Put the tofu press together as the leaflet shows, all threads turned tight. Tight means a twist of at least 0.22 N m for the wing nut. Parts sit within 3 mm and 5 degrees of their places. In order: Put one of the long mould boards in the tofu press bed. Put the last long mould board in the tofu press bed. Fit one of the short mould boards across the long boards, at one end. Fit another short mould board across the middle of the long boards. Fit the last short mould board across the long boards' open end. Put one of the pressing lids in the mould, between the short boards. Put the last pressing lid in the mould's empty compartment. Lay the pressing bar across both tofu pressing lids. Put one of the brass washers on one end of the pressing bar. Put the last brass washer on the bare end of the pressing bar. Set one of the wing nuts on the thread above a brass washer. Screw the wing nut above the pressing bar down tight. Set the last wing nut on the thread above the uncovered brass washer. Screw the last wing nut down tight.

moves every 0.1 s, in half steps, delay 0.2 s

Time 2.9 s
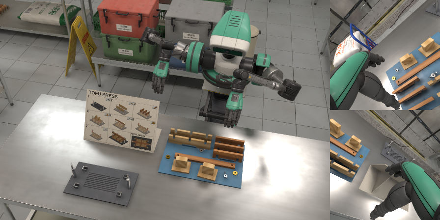C544 R506813625500600501471501404096t515488623i521606624m504606625r487607622l472604602e484794724 L589810564500600500529500596096t515512623i521394624m504394625r487393622l472396602e671799604

hold
R502494501 L502494501
R500484503e503480505 L500482503e493502499
R502470504e507460511 L502468504499500502500e487496500
R502456504497500500500e510442516 L502454504e488484506
R502450504e513432516 L502450504e485474509
R500440503e514424514 L500440503498500499500e482466509
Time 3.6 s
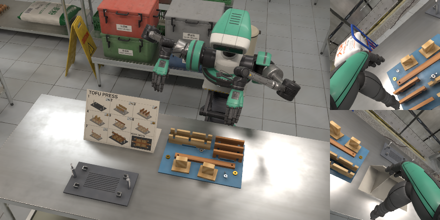C544 R506806626500600500471500404096t515488623i521606624m504606625r487607622l472604602e485787725 L589803564500600499529501596096t515512623i521394624m504394625r487393622l472396602e669798604

R500444500e512426510 L500444500e484464510
R500452500e511432509 L500452500e490464512
R500458500e508438509 L500458500e493464512
R500454500e509436508 L500456500e493462512
R501452498e509436508 L500454500e493462512
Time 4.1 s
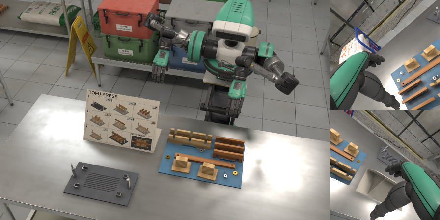C544 R506792626500600500471500404096t515488623i521606624m504606625r487607622l472604602e488769729 L589789565500600499529501596096t515512623i521394624m504394625r487393622l472396602e666788607

R501454498e509438505 L498456499e491462511
R500458500e506442505 L498458499e491464511
R498456499500500500500e506442505 L500456497e491464511
R498454499e507442503 L500456500e491464511
R501456498e507444503 L500458500e491464508
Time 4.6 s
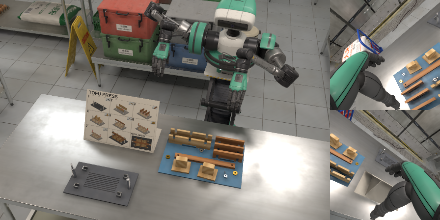C544 R506782626500600500471500404096t515488623i521606624m504606625r487607622l472604602e491753730 L589779564500600499529501596096t515512623i521394624m504394625r487393622l472396602e663779610

R501460498e506448502 L501462498e491468508
R500458500e504448501 L500458497502500501500e488470508
R498462499501500498500e503448503 L498464499e487472507
R498472499e502454501 L498474499e489480507
R500488497e500474500 L501488498e489494504
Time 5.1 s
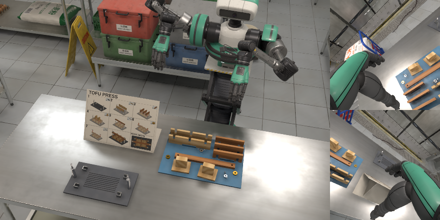C544 R506770625500600500471500404096t515488623i521606624m504606625r487607622l472604602e492739731 L589768564500600500529501596096t515512623i521394624m504394625r487393622l472396602e661770612

Re498492499 Le491504498
hold
L498498499
hold
hold
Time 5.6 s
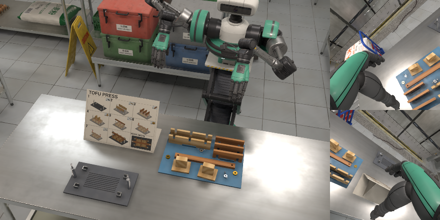C544 R505770625500600501471501404096t515488623i521606624m504606625r487607622l472604602e492736730 L589767563500600500529500596096t515512623i521394624m504394625r487393622l472396602e659770613

L502496501 B500499502
B499497506
B497494513
B496491521
B494487529
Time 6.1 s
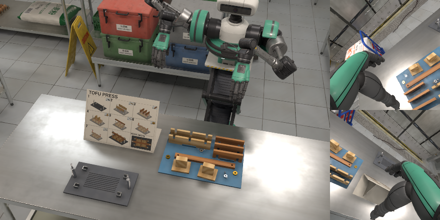C544 R506770624500600501473501404096t515488623i521606624m504606625r487607622l472604602e491736729 L590767564500600500528500596096t515512623i521394624m504394625r487393622l472396602e660770614

B493484536
B492481543
B492478549
B490475555
L498500499501500498500 B489472561
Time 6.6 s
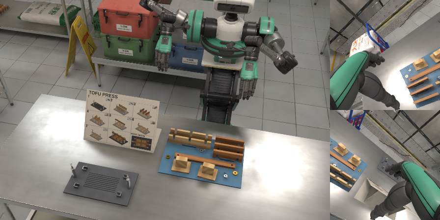C544 R512769616500600500488500401096t515488623i521606624m504606625r487607622l472604602e482736719 L604767569500600499513501599096t515512623i521394624m504394625r487393622l472396602e665770627

L499498502 B488470567
B488468572
B487466576
B487464579
B487462583
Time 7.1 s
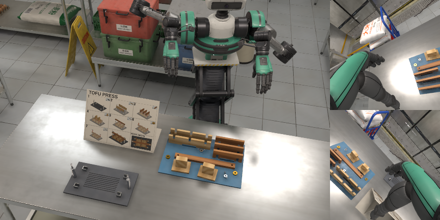C544 R523769605500600500513500401096t515488623i521606624m504606625r487607622l472604602e469736698 L625767582500600500488500599096t515512623i521394624m504394625r487393622l472396602e668770653

B486461585
B485460588
B485460589
B486459590
B486459589
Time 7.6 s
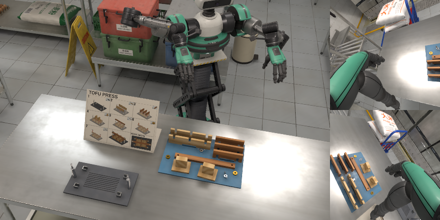C544 R539769596500600501540501408096t515488623i521606624m504606625r487607622l472604602e461736668 L642767602500600500461500592096t515512623i521394624m504394625r487393622l472396602e664770685

B486459589
B486460588
B486461587
B486462584
B486463581
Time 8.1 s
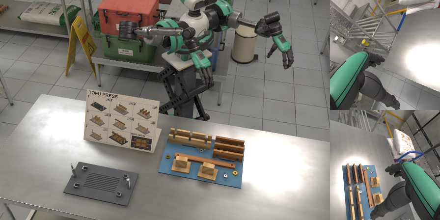C544 R560770591500600501568501427096t515488623i521606624m504606625r487607622l472604602e462736635 L656767632500600500432500573096t515512623i521394624m504394625r487393622l472396602e650770714

B487465577
B488467573
B488470568
B489472563
B490474558
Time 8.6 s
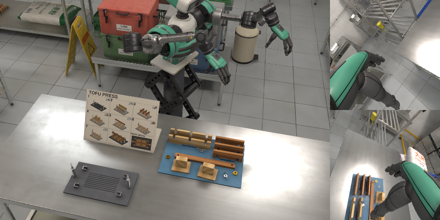C544 R577770592500600501585501447096t515488623i521606624m504606625r487607622l472604602e471736609 L658767656500600500415500553096t515512623i521394624m504394625r487393622l472396602e631770736

B491477552
B491480545
B493483538
B494486531
B496489524
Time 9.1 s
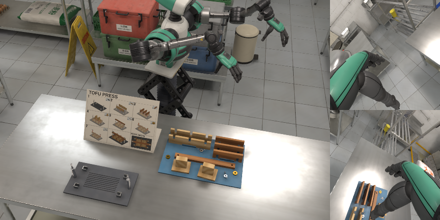C544 R587769595500600500592501461096t515488623i521606624m504606625r487607622l472604602e481736593 L657767671500600500408500539096t515512623i521394624m504394625r487393622l472396602e616770747

B497493517
B498496509
hold
hold
hold
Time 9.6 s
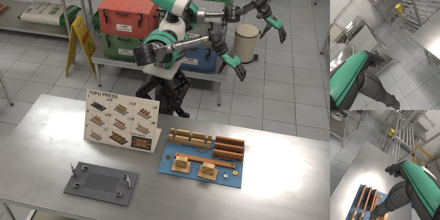C544 R590770597500600500594501466096t515488623i521606624m504606625r487607622l472604602e484736589 L656767676500600500406500534096t515512623i521394624m504394625r487393622l472396602e611770749

hold
hold
hold
Ri499500500m500493500r500499500
Ri497500500m500467494r500480501l501492504
Ri495500500m501445473r501448487l503463506
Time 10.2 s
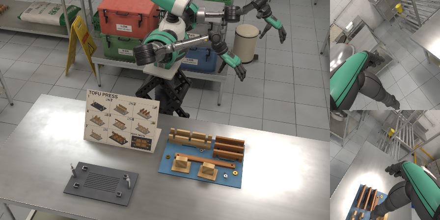C544 R590770597500600500594500466096t515488623i521606624m504604625r487606622l472604602e484736589 L656767676500600500406500534096t515512623i521394624m504394625r487393622l472396602e611770749

Rm502451457r502439457l507440486
Ri497500500m501475462r502461448l506449460
Rr502488463l506477456
Rm501498493r501499489l501497473
Rm501499495r500500498l500500492
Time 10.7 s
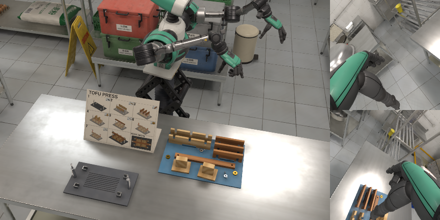C544 R590769597500600500594500466072t515488623i515605624m506544581r490540575l480539578e484736589 L656767676500600500406500534096t515512623i521394624m504394625r487393622l472396602e611770749

R499502502t500502501i500497501r500501497l500500496
R493512499500506500500t500503501i500494502
R487528497497514500500t500509502i500487503m500500498r500500497l500500497
R480544496496522502500t500504501i500498501m500501500r500500499l500500499
R474554497496528502500t500509502i500493501m500500499r500500499
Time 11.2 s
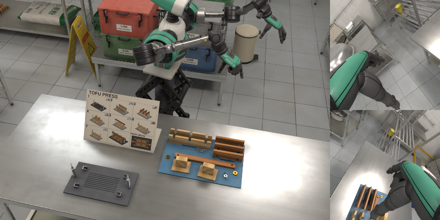C544 R589771597500600500593500463066t515490624i515600625m507543574r490541566l479539560e483737589 L656767676500600500406500534096t515512623i521394624m504394625r487393622l472396602e611770749

R473560496496530502500t500500499i500502499m500500501r500500501
R473564496495532503500t500503500i500498500m499500500r499500500
R470568496493532505500t500514501i500487501m500500498r500500498l500501498
R470566496495532503500t500502499i500498499m500501500r500500501l500500501
R470566496495532503500t500500499m500500501r500500501
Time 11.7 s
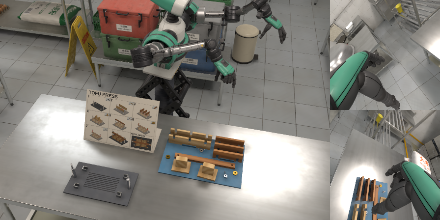C544 R583786595497600497581501441055t515498625i515594626m506543574r490540566l478539559e481738589 L656767676500600500406500534096t515512623i521394624m504394625r487393622l472396602e611770749

R471566495496532505500t500498499i500504499
R471566495496532505500
R471566495496532505500t500509500i500490500m500500498r500500498l501501498
R470566496496532505500t500501500i500499500m501500500r501500500l501500500
R470568496496534505500t500503500i500498500m500500501r500500501
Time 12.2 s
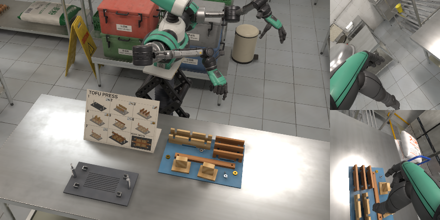C544 R574805594491599494559500419046t515505625i515588626m506544574r490540566l478539559e484736589 L656767676500600500406500534096t515512623i521394624m504394625r487393622l472396602e611770749

R471566495496534505500t500503500i500497500m500500501r500500501
R471566495498532506500t500503500i500494500
R471566495498532506500t500503500i500497500
R469568493498532506500t500505500i500497500
R469568493499532504500t500503500i500496500e552506496
